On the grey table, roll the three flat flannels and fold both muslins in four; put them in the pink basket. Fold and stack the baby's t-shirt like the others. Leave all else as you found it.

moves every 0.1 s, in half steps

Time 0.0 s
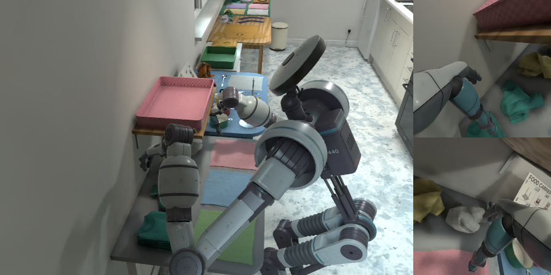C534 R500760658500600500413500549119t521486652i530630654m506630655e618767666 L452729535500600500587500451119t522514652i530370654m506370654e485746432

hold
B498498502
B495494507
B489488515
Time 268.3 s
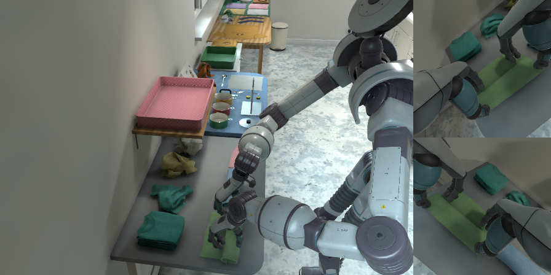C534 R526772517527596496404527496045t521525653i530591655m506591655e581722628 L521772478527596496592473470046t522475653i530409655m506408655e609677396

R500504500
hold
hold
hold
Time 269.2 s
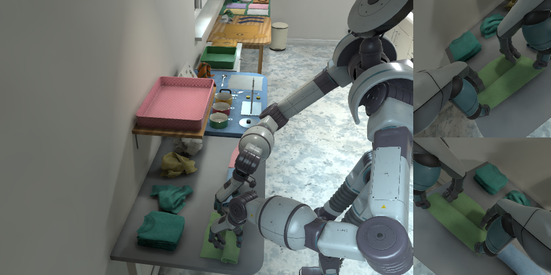C534 R527772517527596496404527496045t521525653i530591655m506591655e581722628 L521772478527596496592473470045t522475653i530409655m506409655e610677396

Rt500501500i500498500m500498500 Li500503500m500502500
R500504500502500504500t500504500i500495500m500495500 L500504500500502504500t500496500i500506500m500505500
R500506500503500508500t500508500i500495500m500495500 L500506502503502508500t500493500i500506500m500505500
R500508500503500510500t500504500i500495500m500495500 L500508500503500510500t500496500i500506500m500505500
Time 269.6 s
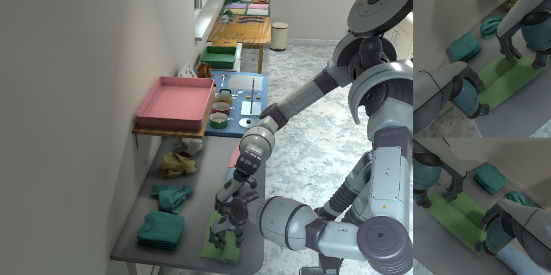C534 R527773517524597497403524496037t521529653i530587655m506587655e581722628 L521773479525597497592476469037t522471653i530414655m506413655e610677396

R500508500501502510500t500504500i500495500m500495500 L500508500501500510500t500497500i500504500m500505500
R500508502501502510500t500499500i500499500m500499500 L500510500501502512500t500497500m500504500
R502510502501502512500t500508498i500495499m500498499 L498508502501502512500
R500508502503500512500t500501500i500498500m500498500 L500508500501500510500t500499500i500502500
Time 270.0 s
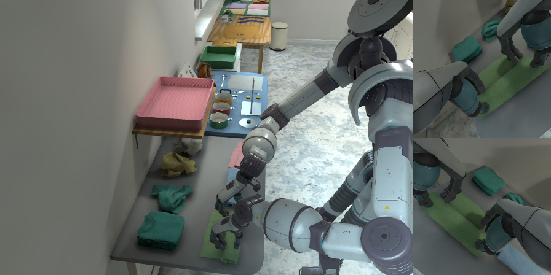C534 R526774517517598497401517497029t521533653i530583654m506583654e583723629 L520774479517599497593483468029t522467653i530418655m506418655e612676395

R500508500503500510500t500501500i500499500m500499500 L500508502503500510500t500493498i500506498m500503499
R500506500501502510500t501509498i500494498m500496499e500498504 L500508500503502512500t500498500i500500499m499500500
R502508500501502510500t500499500i500500501m500499500 L500508500503502512500t500497500i500501500m500501500
R502508500503500512500t500501500i500499500m500499500 L500508500501500510500t500494499i500503499m500502499
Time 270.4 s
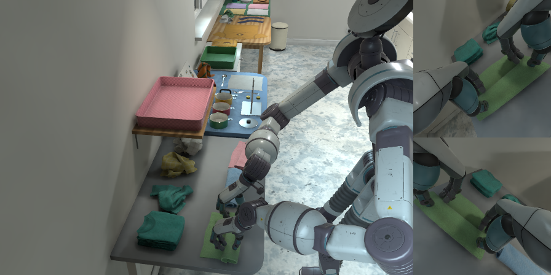C534 R526775517510600498400510498019t522539652i530578654m506580654e583723630 L520776479509600499594491468024t522464653i530421654m506419654e615676394

R502508500503500510500t499496502i500503501m500502501 L502508500501500510500t500501500i500498500m500499500
R504508500501500510500t500498501 L502508500501500510500i500497501
R502508500501500510500 L502508500503500510500
R502514500 L502512500t500502501
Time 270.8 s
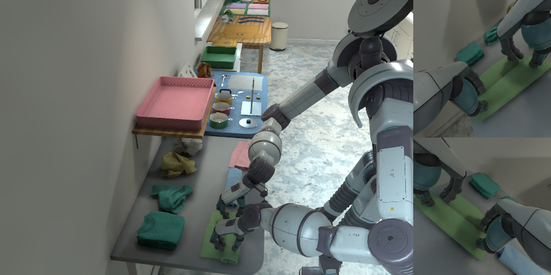C534 R526777517502600499400502498026t521535653i530581655m506581655e585724630 L520777479503600500595497468025t522464653i530419655m506419654e617677394

R500516500502500504500 L502516500500500506500
R500518500500500504500 L502518500
R502516500500500504500 L502518500500500504500
R502512500
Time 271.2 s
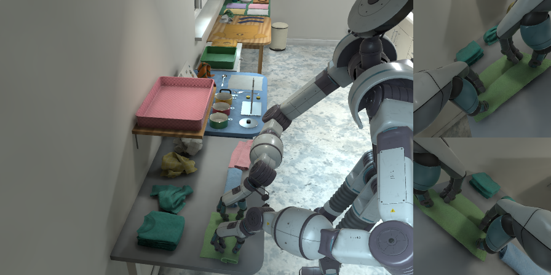C534 R526780517500600500400500498026t521535653i530581655m506581655e586726630 L520780479500600500595500468026t522465653i530419655m506418654e618679394

L500504500
hold
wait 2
Li500499500
R498500502 L498500500
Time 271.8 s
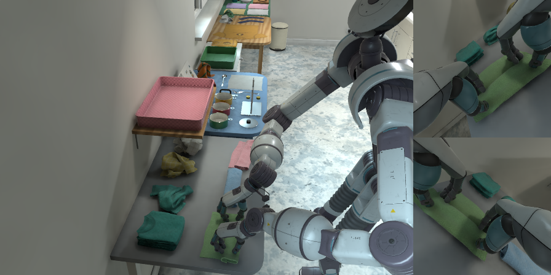C534 R526781517499600500400499498026t521535653i530581655m506581655e586726630 L520781479499600500595501468026t522465653i530419655m506418654e618679394

hold
R498500500
hold
Ri500501500
hold
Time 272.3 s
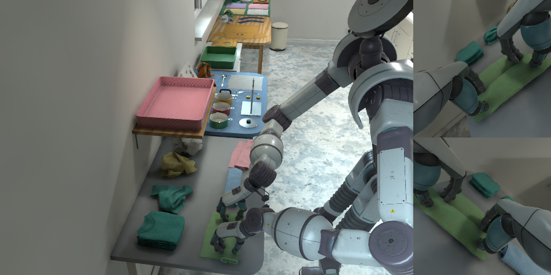C534 R526780517499600500400499498026t521535653i530581655m506581655e586726630 L520781479499600500595501468026t522465653i530419655m506418654e618679394

hold
hold
Rt500502500i500498500m500498500 Lt500498500i500502500m500501500
Rt500505500i500495500m500495500 Lt500494500i500505500m500504500
Ri500494500m500494500 Li500505500
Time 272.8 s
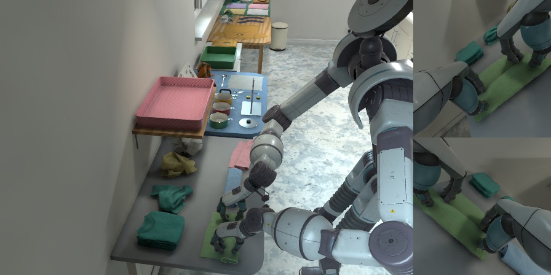C534 R526781517499600500400499498022t522537653i530580655m506579655e586726630 L520781479499600500595501468023t522463653i530421655m506420654e618679394

Rt500505500i500494500m500494500 Lt500495500i500506500m500504500
Rt500504500i500494500m500494500 Lt500495500i500506500m500504500
Rt500504500i500494500m500494500 Lt500495500i500506500m500504500
Rt500505500i500493500m500494500 Lt500495499i500506499m500505500
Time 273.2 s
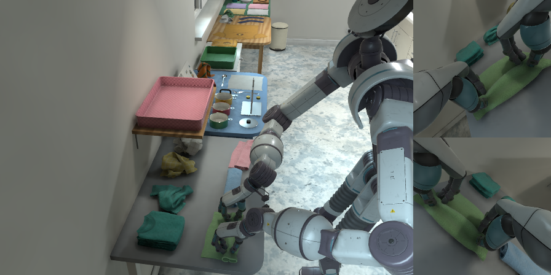C534 R526780517499600500400499498010t522542653i530573655m506572655e586726630 L520781479499600500595501468010t522457654i530427655m506425654e618679394

Rt500505500i500493500m500494500 Lt500495499i500507499m500505500
Rt499505499i500492499m500494499 Lt500495500i500506500m500505500
Rt499506500i500492499m500493499 Li500506500m500505500
Rt499506499m500493499 Li500508499m500505500
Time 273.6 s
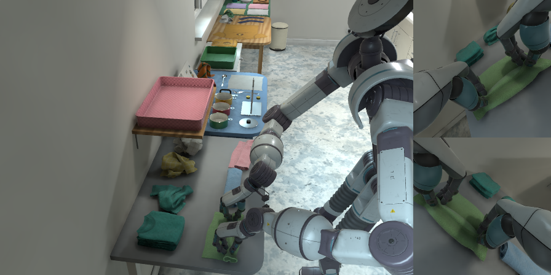C534 R526780517499600500400499498001t522544654i530566656m506565655e586726630 L520781479499600500595501468004t522456654i530431656m506430655e618679394

Rt500509497i499493497m500496498 Lt499498499i500504499m500506500
Rt502522492i499484494m501492496 Lm500506499
Rt503533487i498477490m501489494 Lm500507499
Rt504536485i498475489m501488494 Lt501483495i499512496m500504497
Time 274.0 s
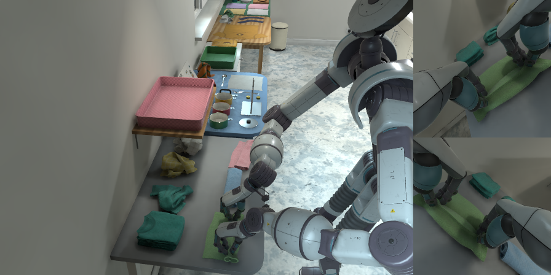C534 R526780517499600500400499498000t522546654i531563655m505562655e586726630 L520781479499600500595501468003t522458654i530433656m506435656e618679394

Lt502471490i499520492m501507495
Lt504463485i498525489m501509494
hold
hold
hold
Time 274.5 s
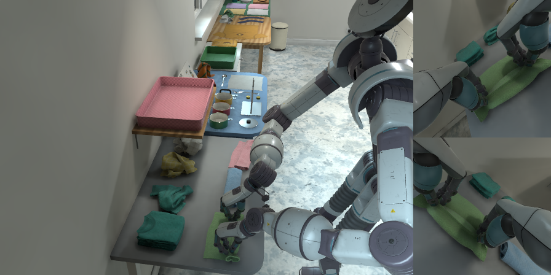C534 R526780517499600500400499498000t522547654i531563655m505562654e586726630 L520781479499600500595501468000t523454654i532435656m505437654e618679394

R502496500 L502496500
R504490500 L504490500
R506486500 L506486498500500498500
R506486500500500498500 L508486497m501508496
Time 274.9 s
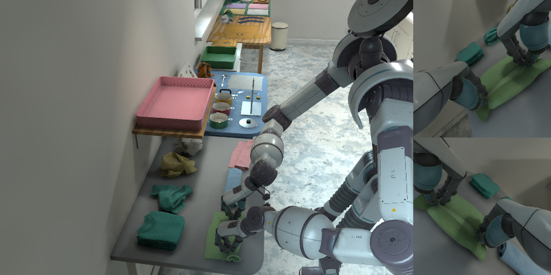C534 R527778517499600500400499498000t522547654i531563655m505561654e586726630 L521779479500600500595500468000t523454654i532435656m506437653e618677394

R510490499 L510488499
R512492499 L512492499
R516494497e498498502 L514494497
R514492497 L514494497
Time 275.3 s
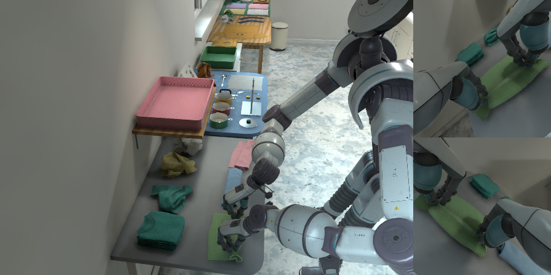C534 R529777517500600500400500498000t522547654i531563655m505561654e586726630 L523777478500600500595500468000t523454654i532435656m506437654e619675392

hold
L504498500
R500500500
R500500500
hold
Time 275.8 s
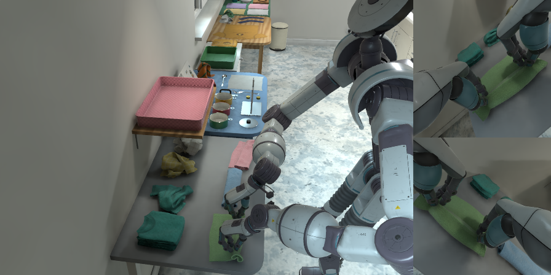C534 R530776517500600500400500498000t522547654i531563655m505561654e586726630 L524776478500600500595500468000t523454654i532435656m506437654e620673392

hold
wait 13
R508502499 L506502500
R514502497 L514502497
R518502497 L518502497
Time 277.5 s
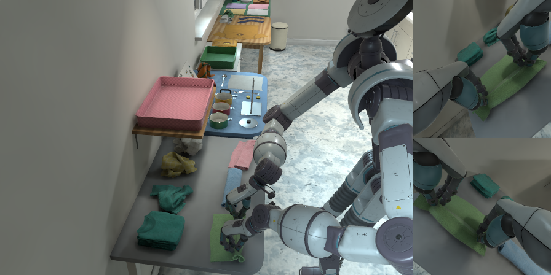C534 R532777517500600500400500498000t522547654i531563655m505561654e586726630 L526777478500600500595500468000t523454654i532435656m506437654e620673392

R518502497 L518502497
R518504497 L516504497
R516506497 L514506497
R514506499 L514506497
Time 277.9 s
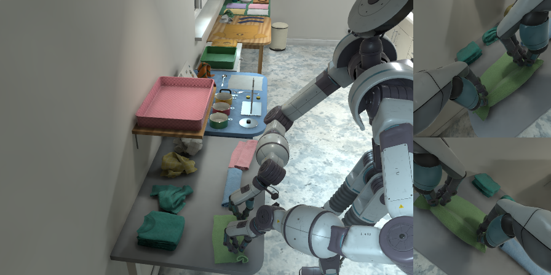C534 R535777516500600500400500498000t522547654i531563655m505561654e588727630 L529778477500600500595500468000t523454654i532435656m506437654e622671391

R512508499 L512506497
R508504499 L508504499
L504502500
hold
hold
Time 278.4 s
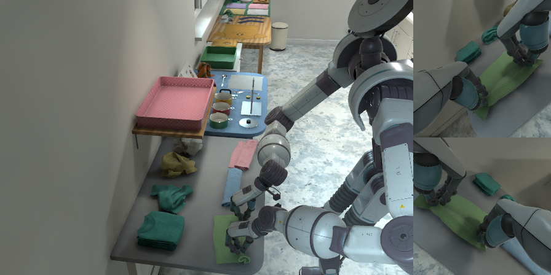C534 R537778516500600500400500498000t522547654i531563655m505561654e589728630 L530778477500600500595500468000t523454654i532435656m506437654e622671390

Rt503534486
Rt502523491i498488495m502498497 Lt501476491i497514494m500501498
Rt500502497i499506499m501512500 Lt499497497i498495499m500488500
Rt500487499i499518499m501521501 Lt499512499i499485500m500487500
Rt500483500i500519499m500519500 Lt499516500i500482499m500481501
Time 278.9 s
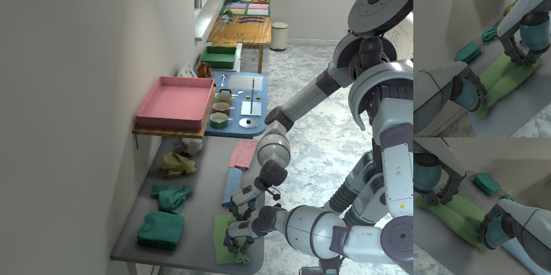C534 R537778516500600500400500498006t521545652i530571655m506573654e589728630 L530778477500600500595500468007t522455652i530428655m506427653e622671390

Rt500484501i500516500m500512500 Lt499516500i500484499
Rt500494500i500506500m500504500 Lt500506500i500494499m500493501
Rt500499500i500501500 Lt500501500
Ri500499500
Lt500499500m500501500
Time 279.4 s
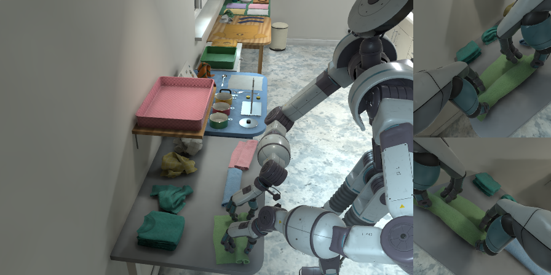C534 R536778516500600500400500498033t521531653i530585654m506585654e589728630 L530778477500600500595500468034t521469653i530415654m505415655e622671390

L500498500i500501501
hold
Li500501500
hold
R498498500 L498500500
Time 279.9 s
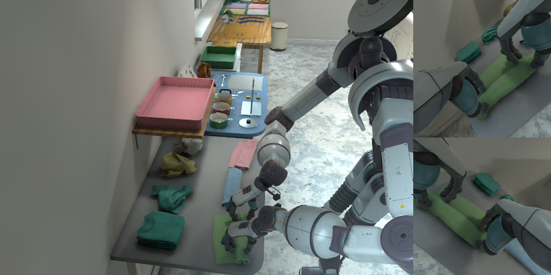C534 R536778516500600500400500498033t521531653i530585654m506585654e589728630 L530778477500600500595500468032t521469653i530416654m506416655e622671390

hold
hold
hold
R500498500 L500498502
R498492500 L498492502
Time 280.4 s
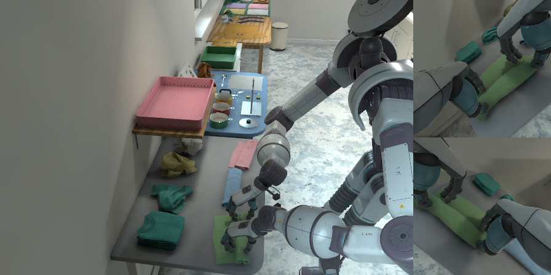C534 R536777516500600500400500498033t521531653i530585654m506585654e589728630 L530778477500600500595500468032t521469653i530416654m506416655e622671390

R494486500 L494484500
R488480501e486488501 L488478501
R482478503e482484501 L482478503
R472476504 L472478504
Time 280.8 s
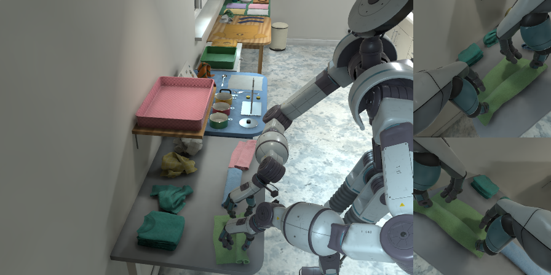C534 R534773516500600500400500498033t521531653i530585654m506585654e586726630 L527774478500600500595500468032t521469653i530416654m506416655e621669390

R468480506 L466480504
R476488504 L476488504
L490496503
R500500500
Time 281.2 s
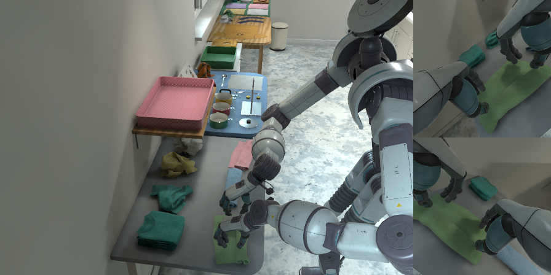C534 R530771517500600500400500498033t521531653i530585654m506585654e585724630 L523772478500600500595500468032t521469653i530416654m506416655e619671391

hold
hold
L500500500
R494504498500498500500 L498502498500498500500
